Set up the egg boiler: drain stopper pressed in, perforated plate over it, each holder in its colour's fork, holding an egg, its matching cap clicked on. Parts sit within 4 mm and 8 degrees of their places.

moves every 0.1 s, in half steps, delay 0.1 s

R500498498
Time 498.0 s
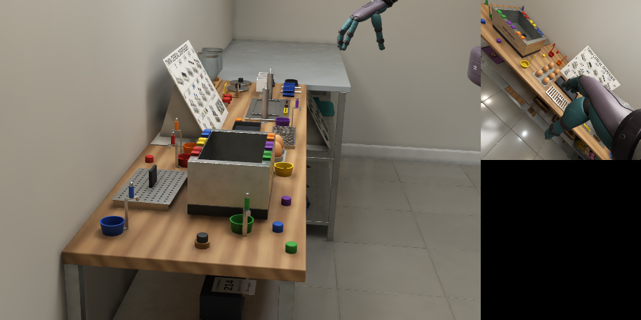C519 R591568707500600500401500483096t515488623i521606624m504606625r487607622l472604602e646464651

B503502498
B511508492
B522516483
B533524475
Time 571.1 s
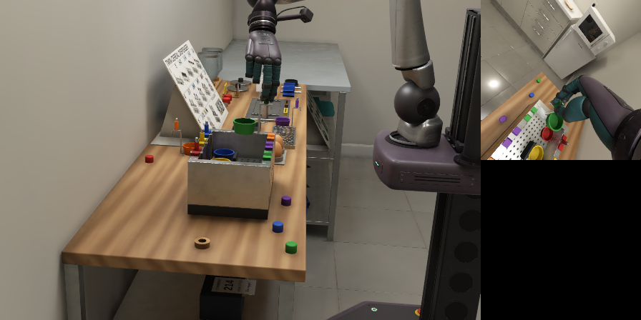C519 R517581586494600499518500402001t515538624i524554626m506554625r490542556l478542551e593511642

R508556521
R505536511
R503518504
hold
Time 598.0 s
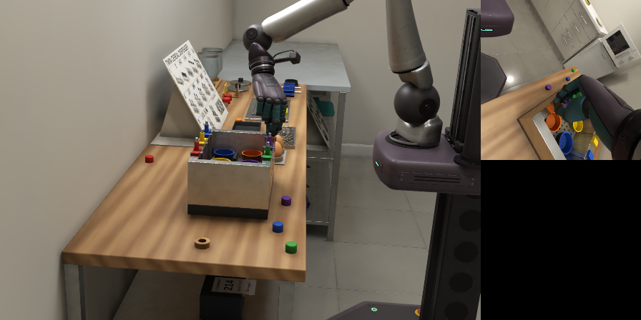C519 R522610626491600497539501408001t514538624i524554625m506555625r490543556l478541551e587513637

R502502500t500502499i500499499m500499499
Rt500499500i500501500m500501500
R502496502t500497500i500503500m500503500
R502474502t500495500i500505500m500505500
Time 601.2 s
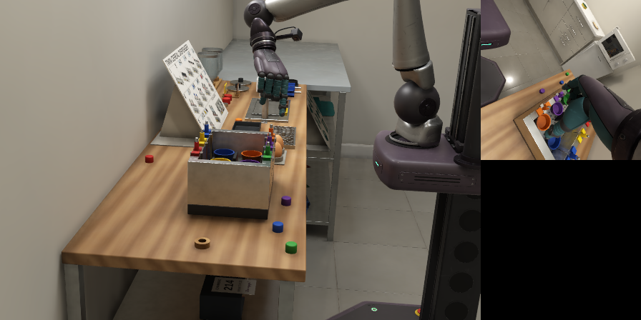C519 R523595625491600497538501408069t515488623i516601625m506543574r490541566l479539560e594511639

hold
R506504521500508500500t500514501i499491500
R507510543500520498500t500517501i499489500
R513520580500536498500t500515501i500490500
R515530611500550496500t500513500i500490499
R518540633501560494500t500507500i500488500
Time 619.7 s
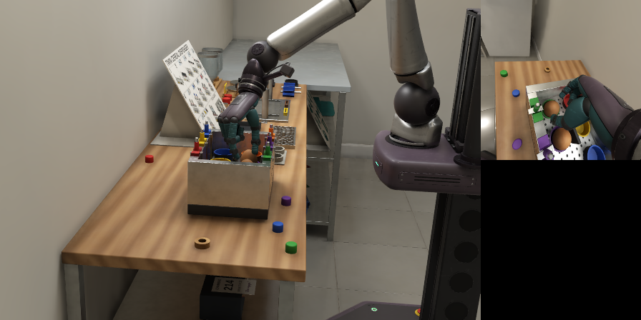C519 R505610593516597483424502435027t515518625i515576626m506543571r490541561l478540555e590514628

R463444628521558513500m500500502r500500502
R462464647525568513500m500500501
R467482655527572513500m500500501r500500502l501500502
R475494660529574511500r500500502e529496479
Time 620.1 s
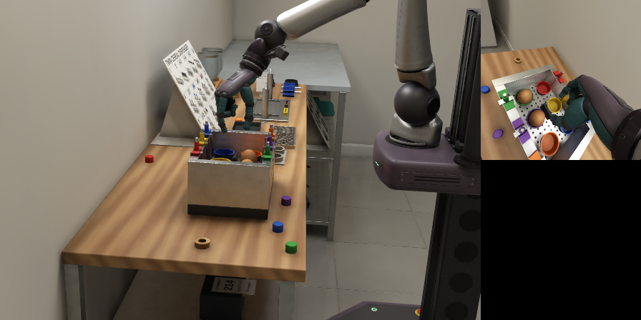C519 R498603615505599492406502465027t515518625i515576626m506543574r490541563l478540557e598511631

R485504661531576508500r500500502
R495514661532576504500r500500502l500499501
R505522660532576500500
R515526661532576498500
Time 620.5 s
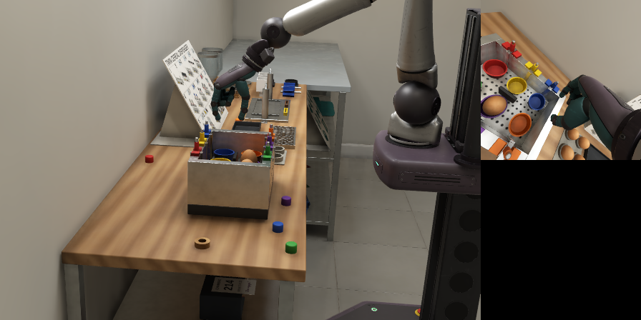C519 R496605638502600504400502501027t515518625i515576626m506543574r490541566l479539559e600511627

R525532658533576494500e444564377
R534536657533576492500e426580376
R544542652530574487500e409594388
R551546649528572487500
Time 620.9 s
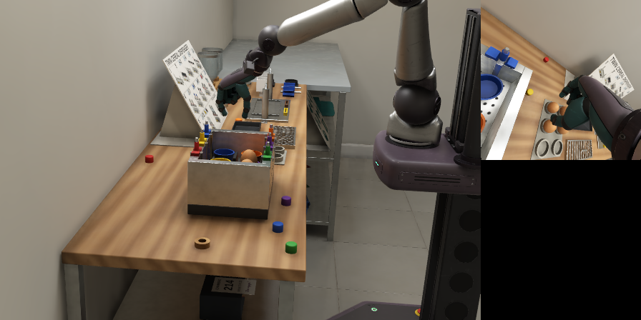C519 R501611667512597520412501547027t515518625i515576626m506543574r490541566l478539559e589522606

R558554642524568485500
R561558632522562484500
R555560611516552484500
R548556588512540487500
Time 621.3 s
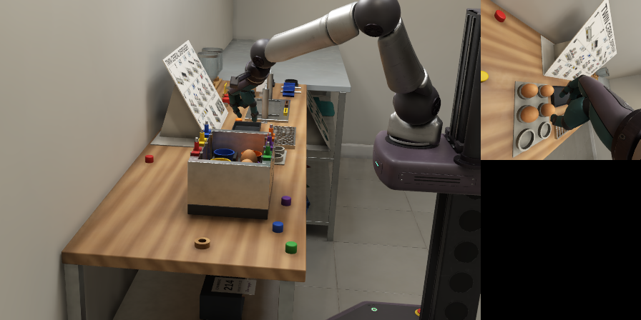C519 R509619687526593525431500573027t515518625i515576626m506543574r490541566l478539559e576534598

R534548556507526491500
R522538533505514495500
R512524516
hold
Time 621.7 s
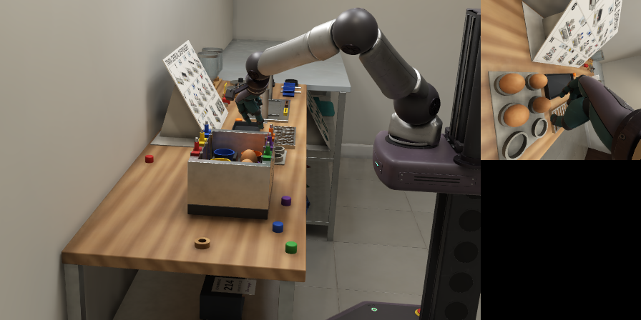C519 R514626696535591524443500582027t515518625i515576626m506543574r490541566l478539559e565544598

R503504504500502500500
hold
hold
hold
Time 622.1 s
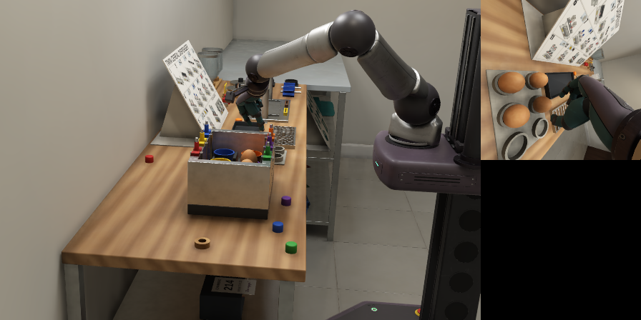C519 R514627696535591524444500583027t515518625i515576626m506543574r490541566l478539559e564546598

R500518500t500498500i500502500
R500538498
R500554498i500501500
R500556498
R502546500
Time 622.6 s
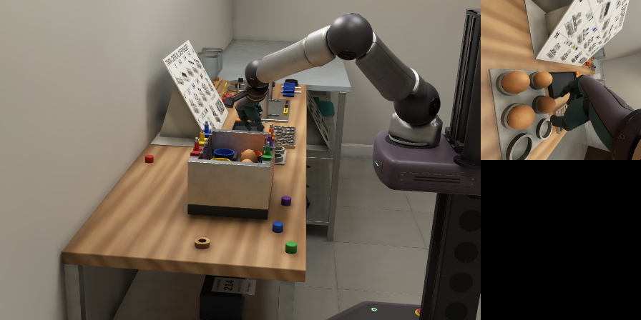C519 R514633696535590524444500583029t515516625i515578626m506543574r490541566l478539559e561549598

R502534502
R504520502500500502500
hold
hold
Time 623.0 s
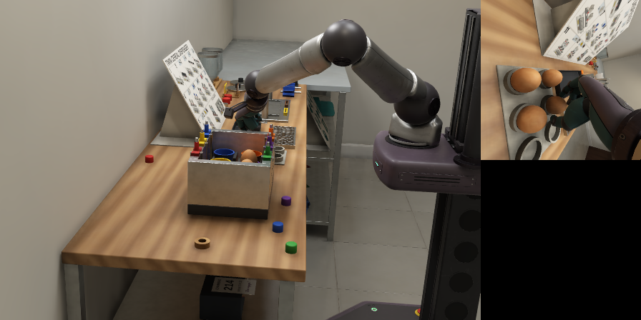C519 R514639696535591524444500583029t515516625i515578626m506543574r490541566l478539559e559551598

hold
hold
Rt500506500i500495500
hold
Rt500506500i500494500
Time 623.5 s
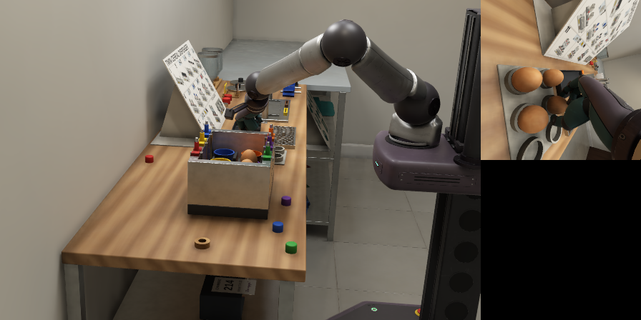C519 R514639696535591524444500583026t515518625i515575626m506543574r490541566l478539559e559551598

Rt500505500i500494500
Rt500500499i500499500
Rt501504499i501495499m500500499r500500499
Rt501507498i501492498m500500497r500500497l501500497
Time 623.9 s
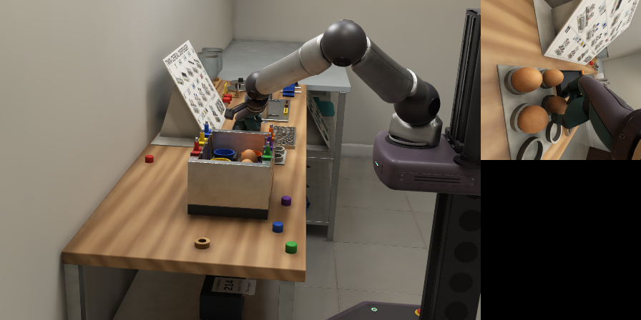C519 R514639696535591524444500583022t515521624i515573626m506543574r490541566l478539559e559551598

hold
R502492502t500508499m500500497r500500497
R502478502m500500497r500500497l501501498
R500454496m500500497l500500498
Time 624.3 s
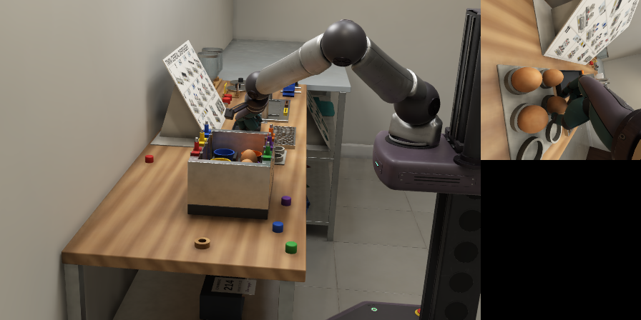C519 R514638696535591524444500583020t515522624i515571625m506543570r490541562l479539556e560550598

R499430488m500500497r500500497l500500498
R498408466e550472472
R497394437t500507499m500500497r499501498l500501498
R497390407
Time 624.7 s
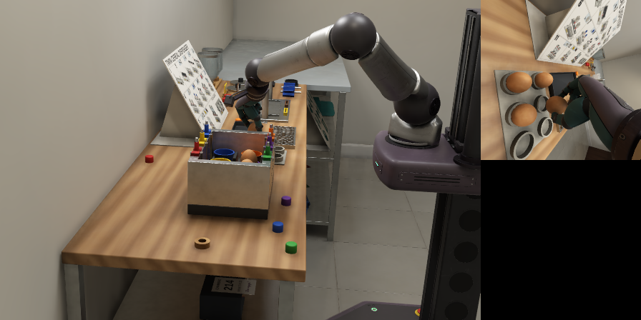C519 R514627693534591524444500583020t515522624i515572625m506543567r491541559l479539554e564547596

R495396387
R495408373m500501499r500501498l500501499
R494418364
R493430358
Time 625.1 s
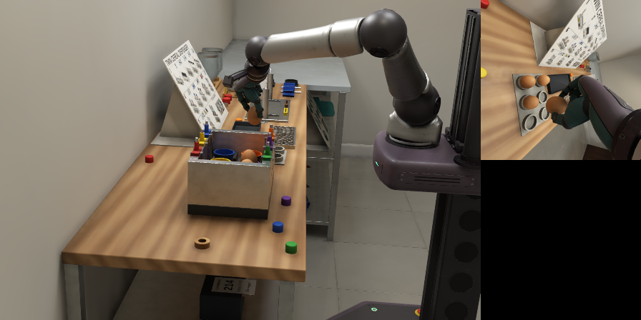C519 R513611675534591524443500582020t515522624i515572625m506544565r490542558l478541552e578544587

R493440354
R492456350e560522455
R492470346
R492494350
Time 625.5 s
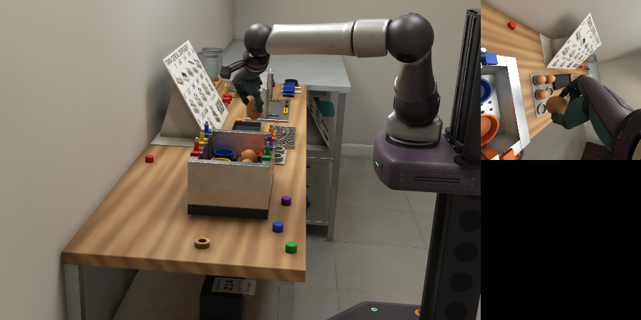C519 R512602651534591524443500582021t515522624i515572625m506544564r490542557l478541552e590545580

R494518364
R497544393
R499562425
R499564458
